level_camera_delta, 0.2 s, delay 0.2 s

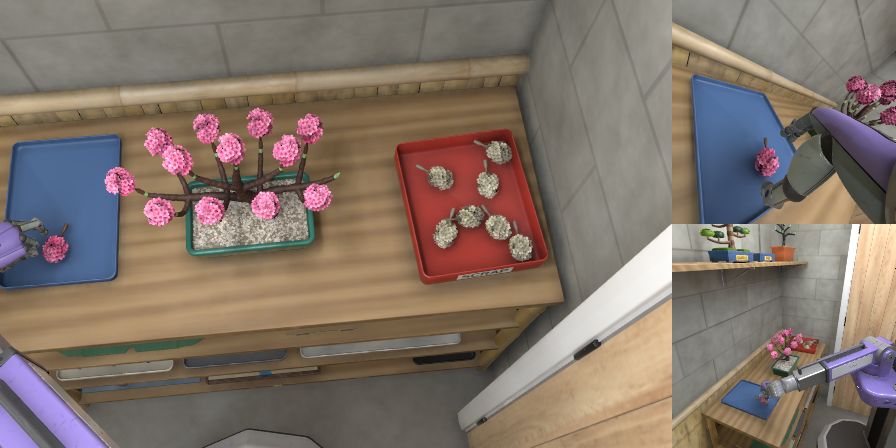R -589 1215 473, 12 97 20, 64 -23 73, 71, tips 15 5 122, 24 90 123, 7 90 123, -9 31 78, -18 32 70. Base. Camera 2053, 0 92 39, 100 0 0

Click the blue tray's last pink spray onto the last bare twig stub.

R499505497544553511501t500499500i500499500m500499500r500500499l501500500 B500500500
